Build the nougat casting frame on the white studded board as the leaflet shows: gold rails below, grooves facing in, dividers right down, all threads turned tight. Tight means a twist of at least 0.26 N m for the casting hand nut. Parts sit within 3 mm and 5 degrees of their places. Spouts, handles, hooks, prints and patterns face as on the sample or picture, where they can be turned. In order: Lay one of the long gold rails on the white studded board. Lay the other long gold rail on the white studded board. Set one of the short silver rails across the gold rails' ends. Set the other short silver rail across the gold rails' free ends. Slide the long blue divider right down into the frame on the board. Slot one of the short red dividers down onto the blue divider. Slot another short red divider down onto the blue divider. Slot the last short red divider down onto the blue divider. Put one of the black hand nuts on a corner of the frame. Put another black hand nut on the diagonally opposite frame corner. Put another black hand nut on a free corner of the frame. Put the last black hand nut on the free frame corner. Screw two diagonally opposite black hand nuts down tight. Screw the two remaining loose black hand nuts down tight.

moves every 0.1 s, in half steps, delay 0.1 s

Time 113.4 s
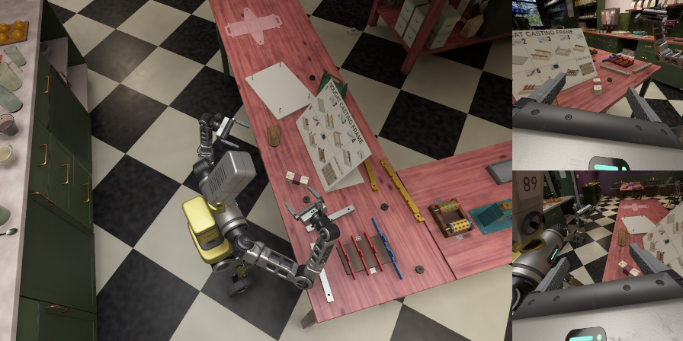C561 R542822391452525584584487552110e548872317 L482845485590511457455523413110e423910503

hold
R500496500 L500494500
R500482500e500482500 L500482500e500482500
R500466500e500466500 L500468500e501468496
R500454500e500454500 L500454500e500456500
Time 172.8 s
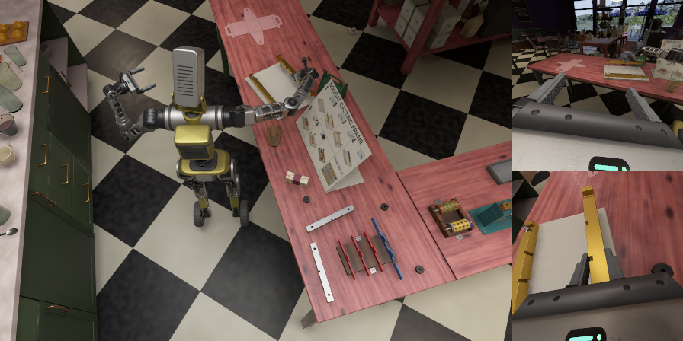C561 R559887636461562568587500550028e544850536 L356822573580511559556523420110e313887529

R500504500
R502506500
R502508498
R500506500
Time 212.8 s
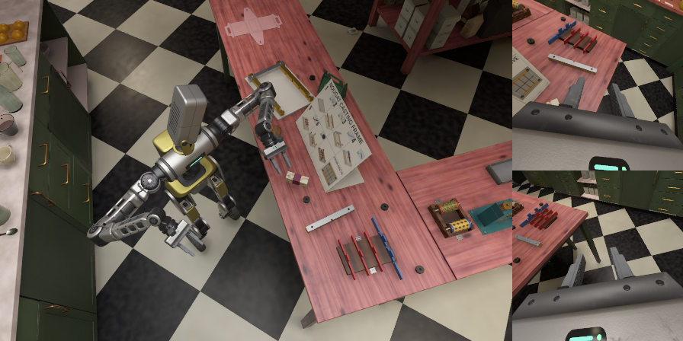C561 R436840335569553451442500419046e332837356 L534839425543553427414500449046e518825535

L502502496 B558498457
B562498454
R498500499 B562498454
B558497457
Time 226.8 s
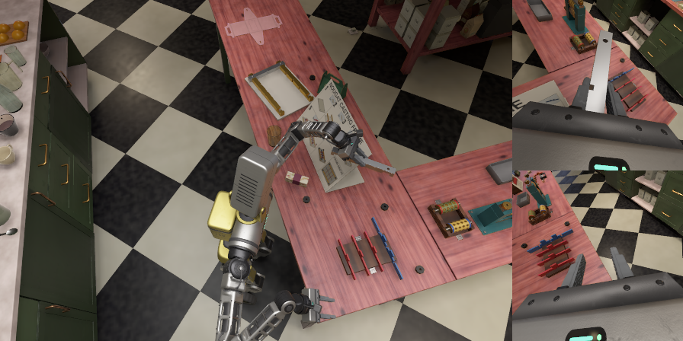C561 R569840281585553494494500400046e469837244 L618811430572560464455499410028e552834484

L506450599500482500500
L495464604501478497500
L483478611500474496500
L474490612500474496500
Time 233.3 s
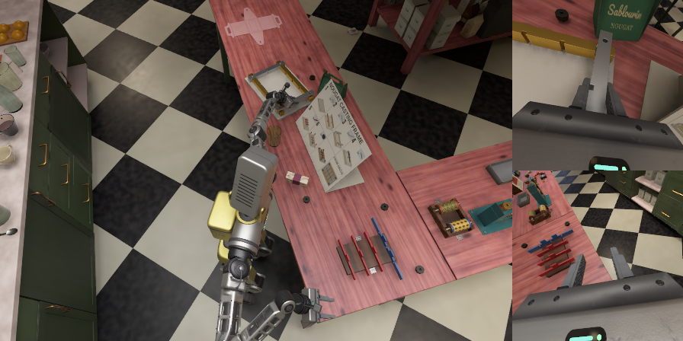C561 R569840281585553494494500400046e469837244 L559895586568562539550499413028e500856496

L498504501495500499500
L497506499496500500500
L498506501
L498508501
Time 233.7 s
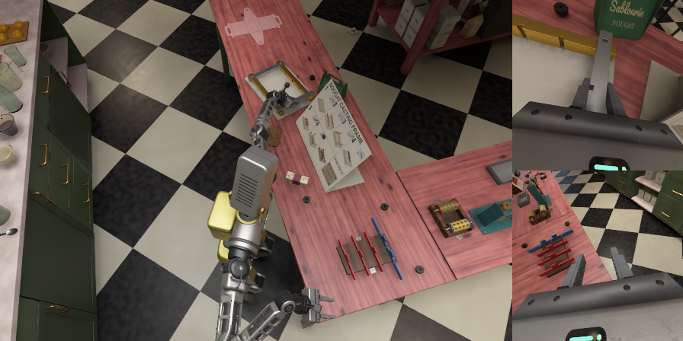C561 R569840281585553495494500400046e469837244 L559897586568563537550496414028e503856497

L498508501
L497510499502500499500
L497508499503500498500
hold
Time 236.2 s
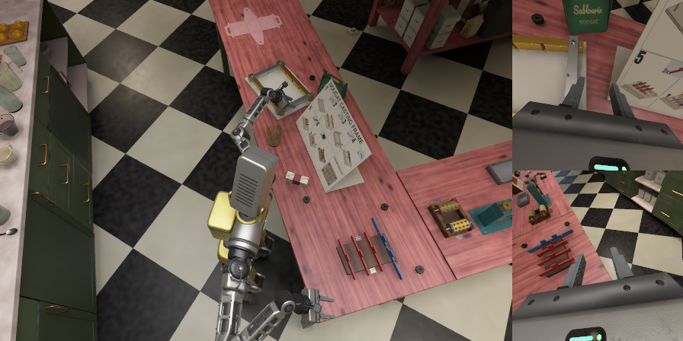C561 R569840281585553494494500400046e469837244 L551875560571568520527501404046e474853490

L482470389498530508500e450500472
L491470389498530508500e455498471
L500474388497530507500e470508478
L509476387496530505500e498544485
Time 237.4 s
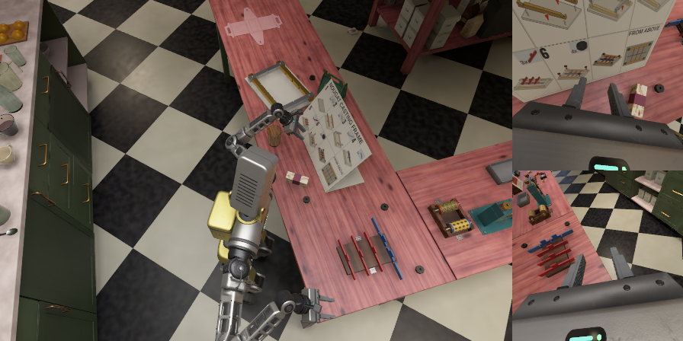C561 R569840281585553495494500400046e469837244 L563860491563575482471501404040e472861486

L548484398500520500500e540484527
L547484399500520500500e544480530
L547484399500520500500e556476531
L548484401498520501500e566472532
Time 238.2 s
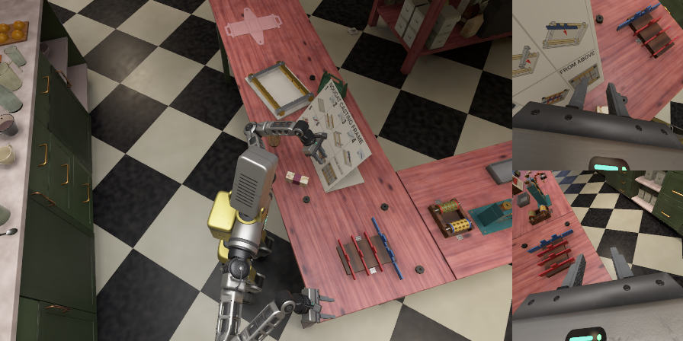C561 R569840281585553494494500400046e469837244 L583853448553576464444500417034e500848498

L546486402500520500500
L548486401500520500500
L551488402500520500500
L552492403499520498497
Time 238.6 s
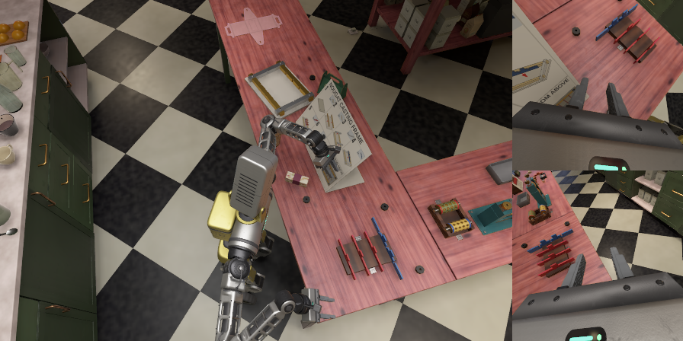C561 R569840281585553494494500400046e468837244 L594851426547577457432500427034e522837498

L554500404499520498500
L558508407498522497500
L561516412495522496500
L564522417495520496500e575480457
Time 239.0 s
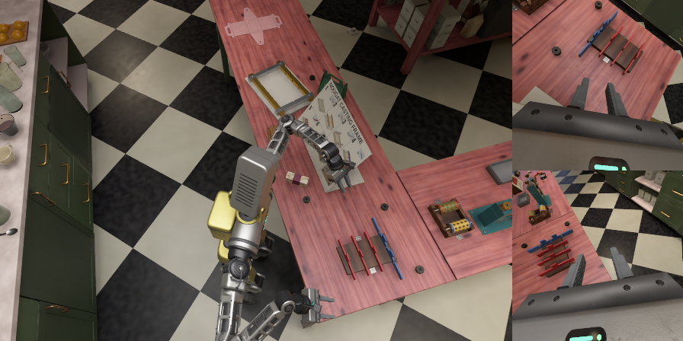C561 R569840281585553494494500400046e469837244 L606852406540576448421500438031e543830490

L569530421495520496500e573486451
L572536426494520494500e566494451
L572546433492520495500
L572550438491520494500
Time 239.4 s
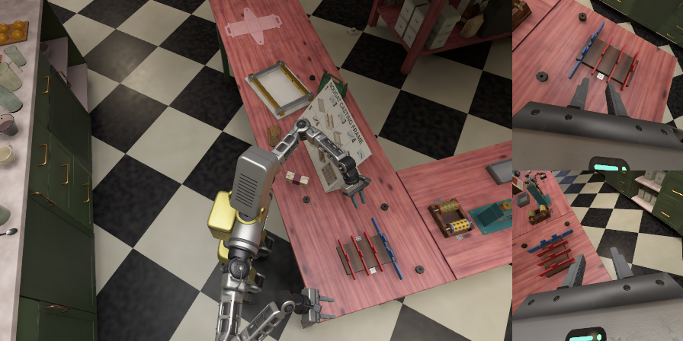C561 R569840281585553494494500400046e468837244 L621860389534572440413500451031e558829479

L573556442491518494500
L573558447490518495500
L574560448490518495500
L575560450490516495500
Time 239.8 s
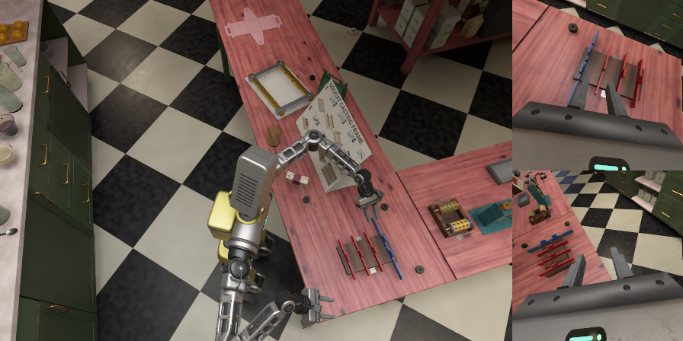C561 R569840281585553494494500400046e468837244 L636872377526567431407499464031e570836465

L569554456492516495500
L559546462492514495500
L543534474493508497500
L526522485496504498500
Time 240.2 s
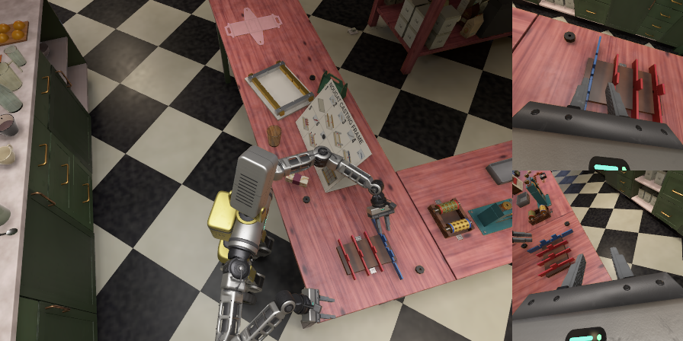C561 R569840281585553494494500400046e468837244 L648883368520562425404500473031e577845449

L513510494499502498500
L506504499
hold
hold
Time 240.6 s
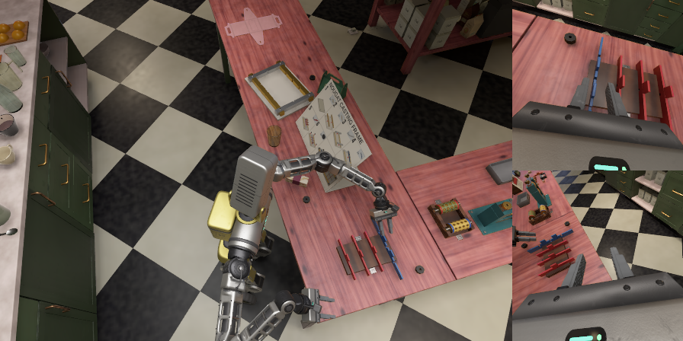C561 R569840281585553495494500400046e468837244 L650884367520562424403500474031e577846446

hold
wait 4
L501510497
L502522492
L504538484
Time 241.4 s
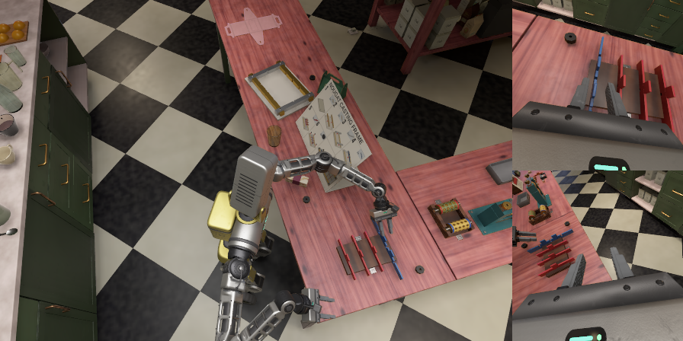C561 R569840281585553495494500400046e468837244 L650886366520562424403500474031e577847445

L506546480
L505548481
L503544489
L502534496
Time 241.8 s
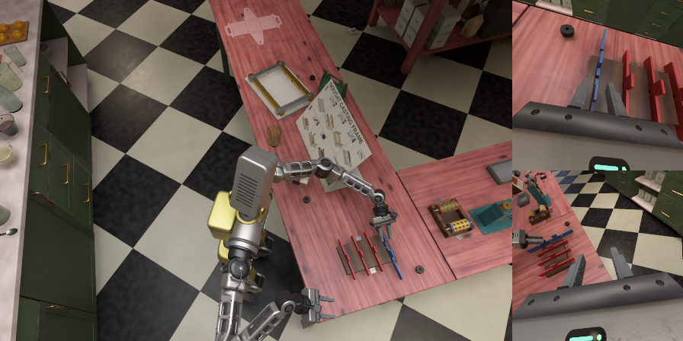C561 R569840281585553494494500400046e468837244 L651896363520562424403500474031e578852440

L499524498
L500512500
hold
hold
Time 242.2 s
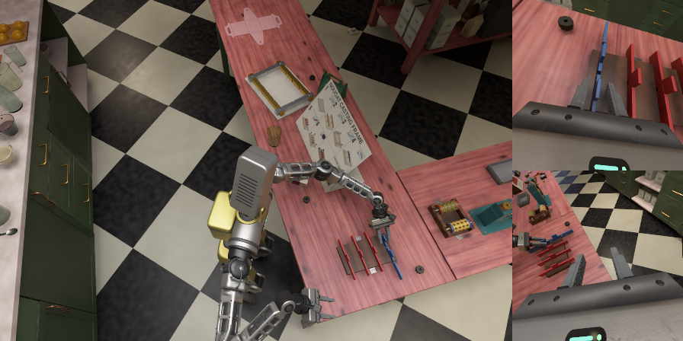C561 R569840281585553495494500400046e468837244 L651899362520562424403500474031e578854439

L500500500500500500469
hold
L500500500
hold
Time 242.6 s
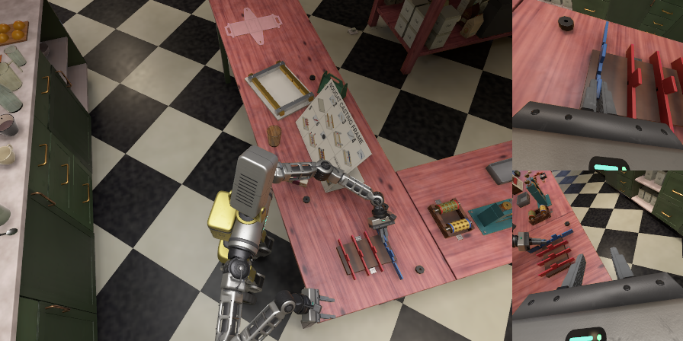C561 R569840281585553495494500400046e468837244 L651899362520562424403500474006e578854439

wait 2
L500486500
L500472500
L500452500
L500438500
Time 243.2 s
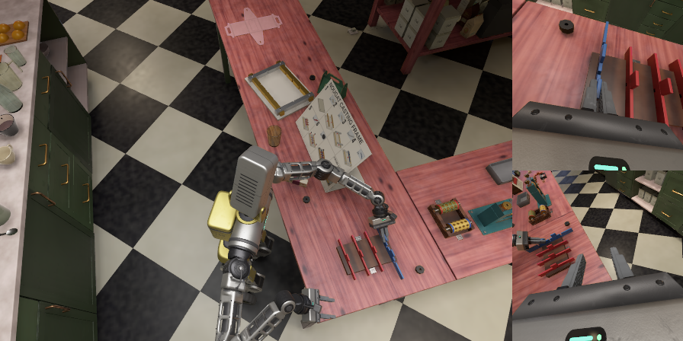C561 R569840281585553495494500400046e468837244 L651896362520562424403500474006e578851440

L500422500
L500418500
L501424502498502501500e503458505
L500436500
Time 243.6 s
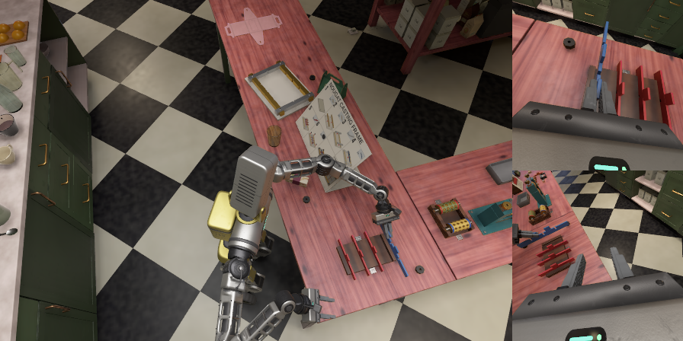C561 R569840281585553495494500400046e468837244 L651879362520562424403500474006e579843442

L500454500
L499472498
L500486500
hold
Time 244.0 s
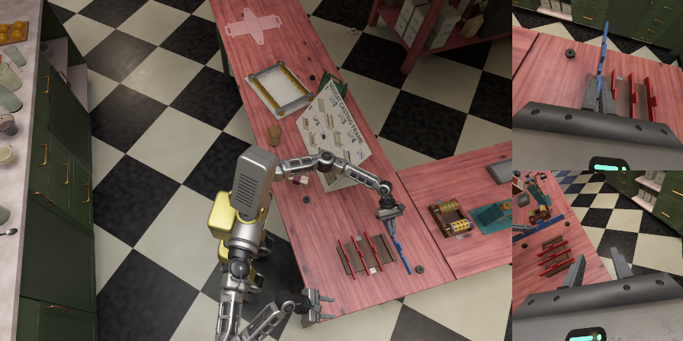C561 R569840281585553495494500400046e468837244 L651870362519562424403499475006e579839442

L500500500
hold
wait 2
B499500498
B497500492
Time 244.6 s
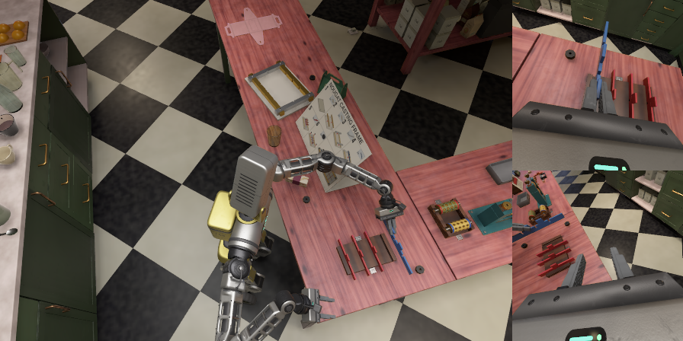C561 R569840281585553494493500400046e468837244 L651870362519562424403499475006e579839442

B495500483
B492500474
L498498497 B489500465
R497500499 B487501457
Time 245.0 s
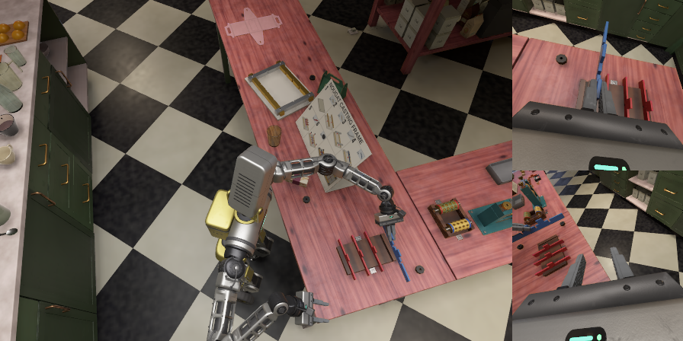C561 R559840276584553488486500401046e455837246 L647870351514562422402499482006e581839436

B485501449
R499500498 L500500500 B482501443
R499500498 L499500498 B480501437
B479501431
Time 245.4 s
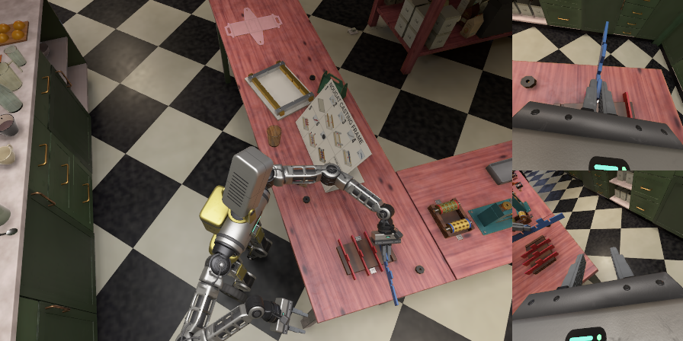C561 R534840266581553474470500405046e427836255 L633870325500562421400499499006e582839420

L499498499 B477502426
R500500500 L501500499 B476502423
B475502420
B475502418
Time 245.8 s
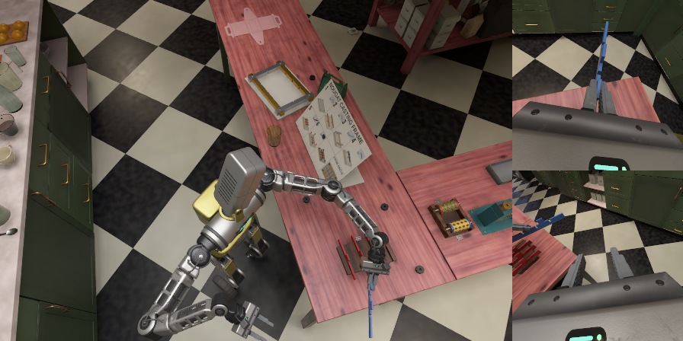C561 R498840261573553457449500414046e391836274 L608870295482562423402499522006e581839399

B475502417
B475502418
B475502420
L499498502498500499500 B476502422
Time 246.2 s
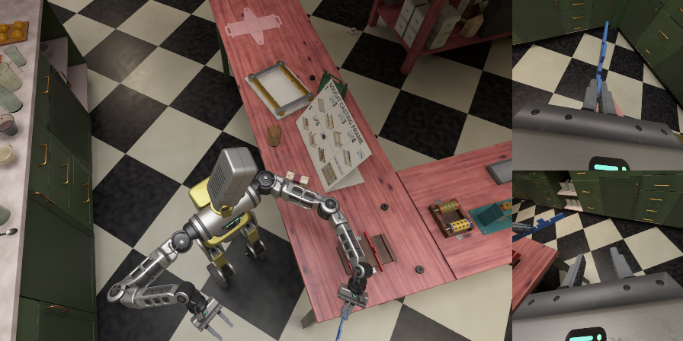C561 R459840264560553440429500429046e359836303 L575870270464562430411499545006e573839378

B477501425
R500500500 L502500500 B478501429
B480501434
B482501440
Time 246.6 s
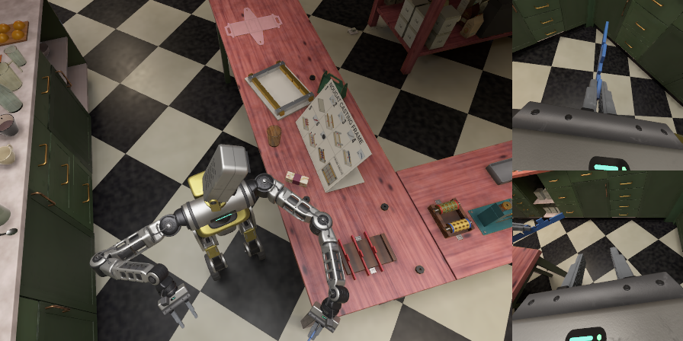C561 R427840275546553428416500446046e337836334 L541870256450561439423500563006e563839362

B484501447
L502500500 B486501454
R502500500 B488501462
B491500470
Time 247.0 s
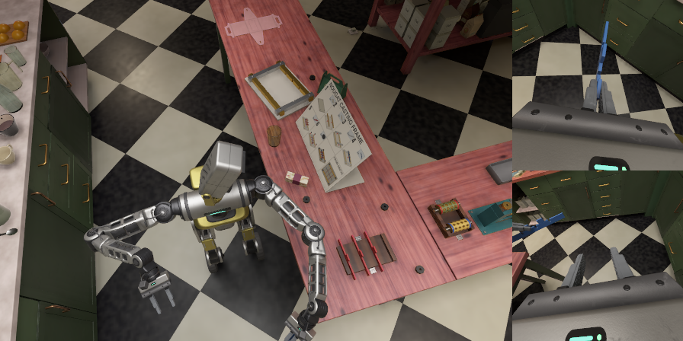C561 R407840285535553423409500459046e327836357 L518870251442561447432500574006e555839352

L502500500 B493500479
R502500498 L502500500 B496500488
R504500498 L504500502 B498500497
B494500504
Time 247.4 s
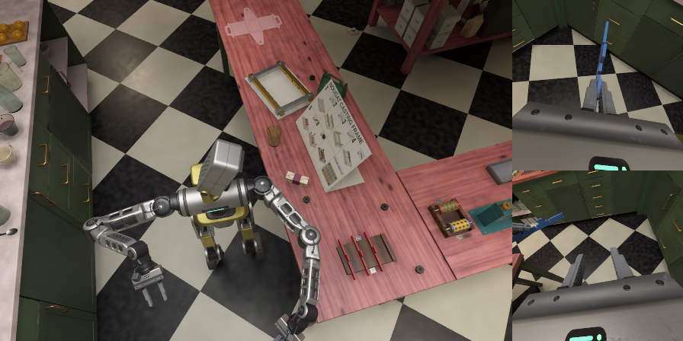C561 R402840289532553421407500462046e325837363 L511870250440561449436500576006e552839350

B486500510
B477499516
L500496504500498500500 B469499522
B461499527
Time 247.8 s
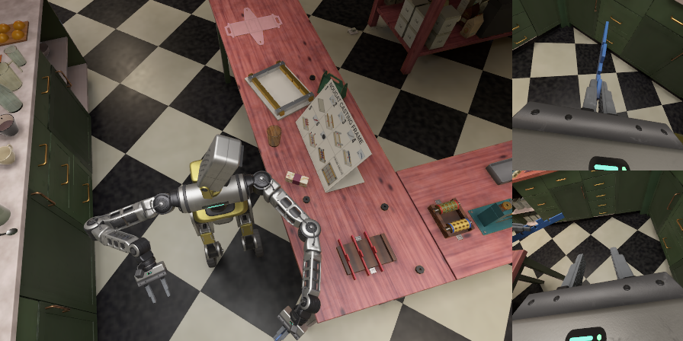C561 R406840295535553423409500458046e326837366 L516870262442561446432500573006e553839363

L502498502 B454499532
B448498537
B443498541
R500500502 B438498544
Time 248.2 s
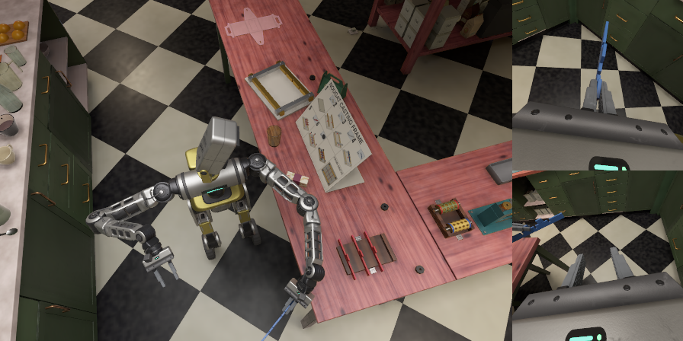C561 R414840313543553427414500449046e326837375 L527870291448561440424500565006e552839396

L500500502 B434497546
B432497548
B430497550
R500500500 B429497551
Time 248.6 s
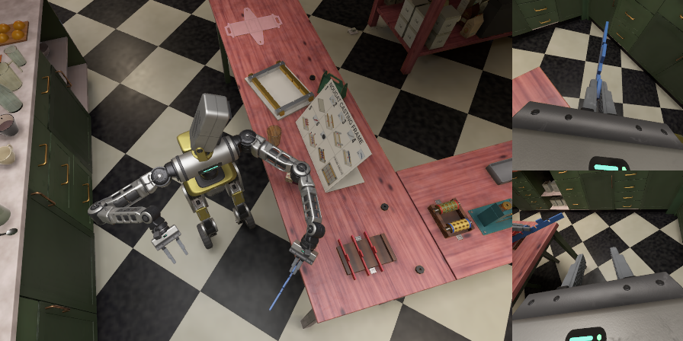C561 R421840337553553434422500437046e325837386 L536870332458561433416500554006e546839440

B429496551
L500498500 B430496550
B432497548
B436498546
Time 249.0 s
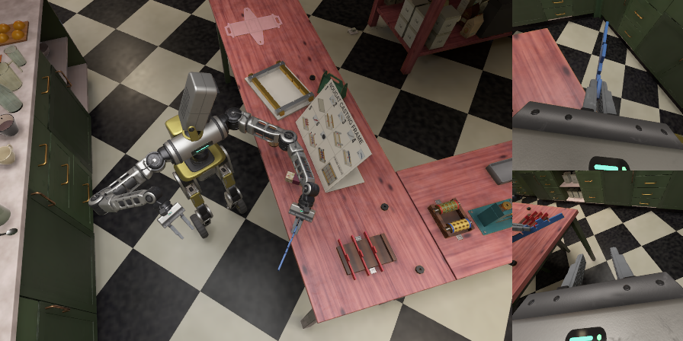C561 R424840364563553443433500426046e323837397 L539870376468561428408500540006e533839484

B440498543
B445498539
B450498535
B457498531
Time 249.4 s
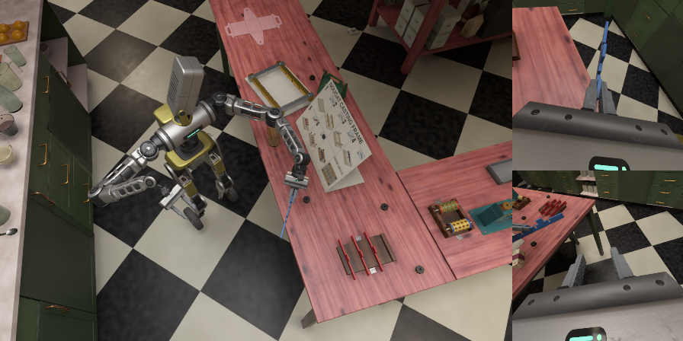C561 R424840385569553451442500418046e319837406 L537870411477561424404500529006e518839517

L499502497 B464499526
B472500520
B480500514
R499500497 L499502497 B488500508
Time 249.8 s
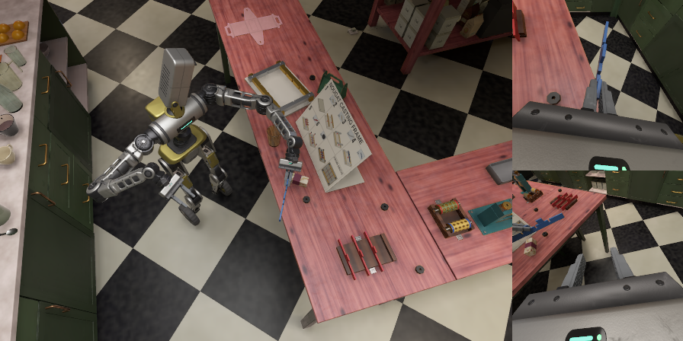C561 R423840396572553455447500415046e317837410 L534870429482561423403500523006e508839534

hold
hold
hold
hold
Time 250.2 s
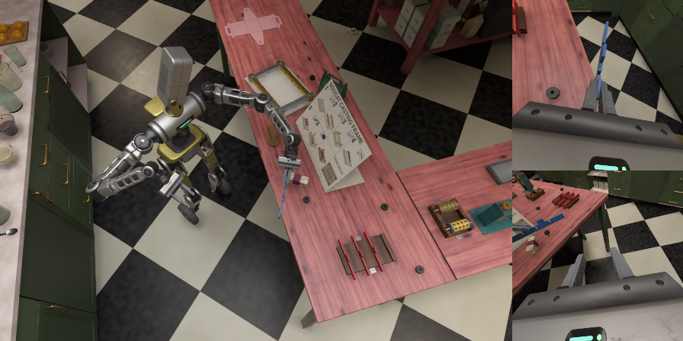C561 R423840397572553456448500415046e317837411 L534871430482562423403500522006e507839535

hold
L502498515
L507496535500502500500
L515494560500504500500
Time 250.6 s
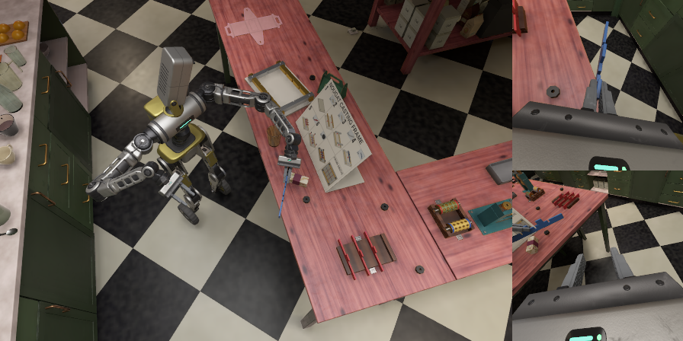C561 R423840397572553456448500415046e317837411 L534870434482562423403500523006e508839538

L518492579500504500500
L521490592500504500500
L522488600500506500500
L521488604500506500500
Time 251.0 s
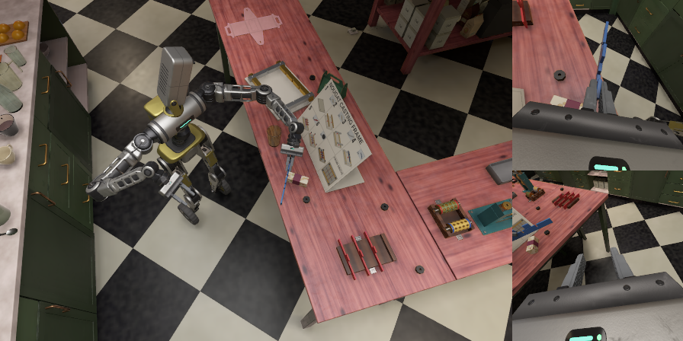C561 R423840397572553456448500415046e317837411 L539868453480562424403500526006e509839554

L522488602499506502500
L522490602502506501500
L522490602500506500500
L522490602500504500500
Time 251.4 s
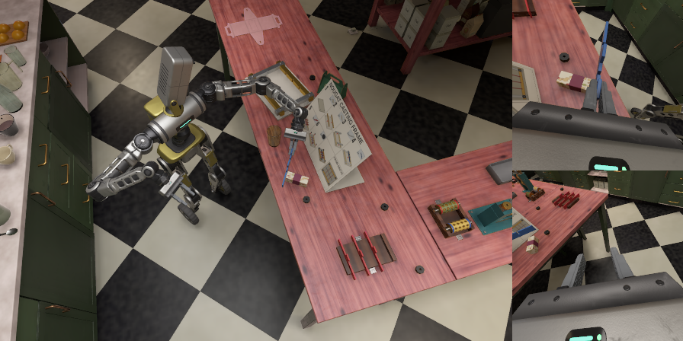C561 R423840397572553456448500415046e317837411 L543866475477562425405500530006e508839569

L522488602500504500500
L520490603502504501500
L520492603
L517494604
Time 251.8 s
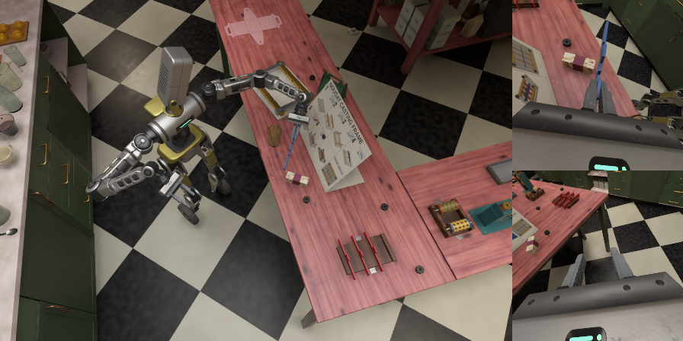C561 R423840397572553456448500415046e317837411 L548864497475562426405500532006e504838581

L511496605500498500500
L509498606500494500500
L504500605500492500500
L501502603500490500500
